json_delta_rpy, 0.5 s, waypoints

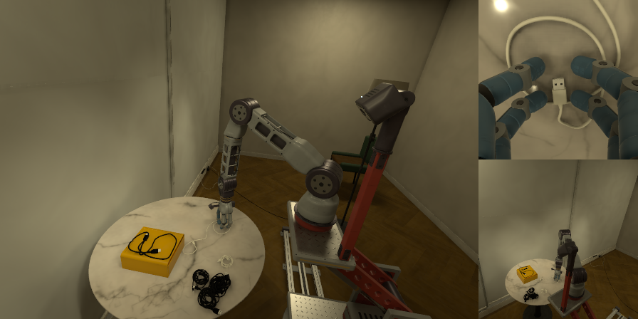R 634 -158 21, 0 3 -100, 50 -86 -3, 23, tips 18 -19 147, 18 20 146, -18 20 147, -18 -19 147. Base. Camera 499 826 835, 8 -92 -39, -99 -13 9

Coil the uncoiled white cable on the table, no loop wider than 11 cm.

{"arm": {"position": {"x": -0.1, "y": 1.0, "z": -8.0}, "rotation": {"roll": 0.0, "pitch": 0.5, "yaw": 3.5}, "grip": 0.15, "thumb": {"thumb_x": 0.0, "thumb_y": 3.0, "thumb_z": 0.0}, "index": {"index_x": 0.0, "index_y": -2.4, "index_z": 0.6}, "middle": {"middle_x": 0.0, "middle_y": -2.0, "middle_z": 0.3}, "ring": {"ring_x": 0.0, "ring_y": 3.0, "ring_z": 0.0}}, "base": {"forward": 0.0, "left": 0.2, "turn_left": 0.0}}
